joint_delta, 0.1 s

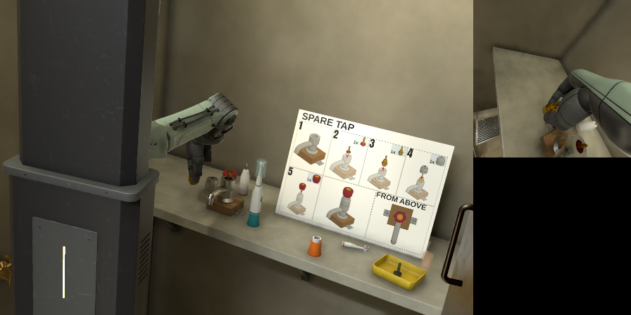R joints 21 -9 106 30 -74 -55, 469 -28 86, 0 0 -100, 85 53 1, 8, tips 19 37 148, 21 75 150, 8 53 79, -13 50 71. Torso joints 828. Camera -1039 -495 758, 91 21 -36, 27 -96 11

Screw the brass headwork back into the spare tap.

R540508543471471568492t504532487i506466486m500500498r500501497
